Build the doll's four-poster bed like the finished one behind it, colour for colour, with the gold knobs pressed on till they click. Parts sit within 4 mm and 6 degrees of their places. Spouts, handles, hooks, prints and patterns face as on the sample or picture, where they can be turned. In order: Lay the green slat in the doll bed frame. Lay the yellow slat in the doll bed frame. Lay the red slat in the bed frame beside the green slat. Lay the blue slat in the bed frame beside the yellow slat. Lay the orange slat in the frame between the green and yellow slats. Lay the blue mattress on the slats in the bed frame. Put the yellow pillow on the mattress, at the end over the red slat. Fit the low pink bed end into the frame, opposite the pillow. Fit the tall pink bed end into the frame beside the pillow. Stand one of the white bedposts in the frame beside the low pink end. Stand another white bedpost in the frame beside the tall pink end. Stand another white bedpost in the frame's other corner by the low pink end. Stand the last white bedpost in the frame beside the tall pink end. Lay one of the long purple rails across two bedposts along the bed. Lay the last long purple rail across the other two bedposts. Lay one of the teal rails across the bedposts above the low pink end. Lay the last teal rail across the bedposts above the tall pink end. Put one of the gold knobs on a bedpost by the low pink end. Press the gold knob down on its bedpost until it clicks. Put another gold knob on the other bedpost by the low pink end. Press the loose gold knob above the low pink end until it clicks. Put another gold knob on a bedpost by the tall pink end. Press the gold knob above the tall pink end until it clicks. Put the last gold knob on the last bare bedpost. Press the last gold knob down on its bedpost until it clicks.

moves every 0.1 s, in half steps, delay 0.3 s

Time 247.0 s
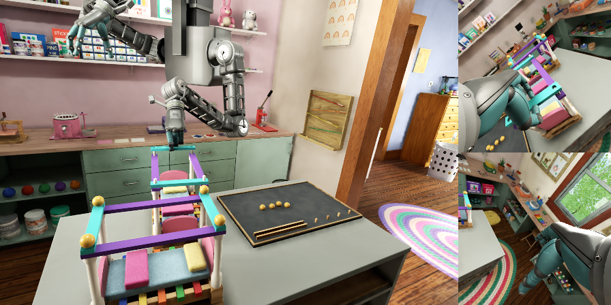C520 R382499463500600501445501417096t515488623i521606624m504606625r487607622e338459554 L451573440501600496476504597007t518469607i518438608m506455563r489457556e505568520

L500502500
L500506500
L500510500502502500500
L500510500
L502510500
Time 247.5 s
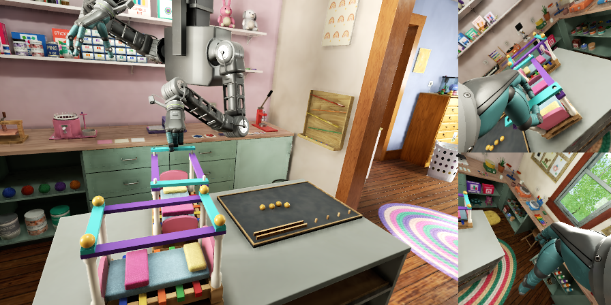C520 R382499463500600501445501417096t515488623i521606624m504606625r487607622e338459554 L451573440501600496476504597007t518469607i518438608m506455563r489457556e505568521

L502510500
L502510500
L500510500
L500508500
